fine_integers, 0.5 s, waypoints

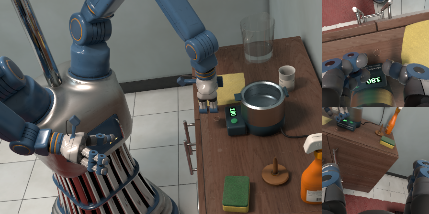R 426 -100 128, 70 64 -32, 72 -64 27, 115, tips 0 -72 116, 15 70 117, -15 70 117. L 491 255 77, -3 4 -100, -61 79 5, 19, tips 0 22 108, 15 -20 109, -15 -20 109. Camera 1212 -428 940, -63 43 -65, 68 71 -18
42635,-10024,12824,-20573,-11678,-16462,11460,0,-7163,11576,1529,7044,11744,-1530,7044,11744,49068,25478,7742,10076,-29629,-725,1934,0,2184,10780,1510,-2041,10902,-1518,-1978,10911

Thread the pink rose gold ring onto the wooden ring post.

42662,-10024,12814,-20575,-11678,-16461,11460,0,-7162,11576,1530,7043,11744,-1530,7043,11744,49024,26117,1238,9761,-29652,-766,1971,0,2191,10775,1510,-2051,10898,-1518,-1918,10906
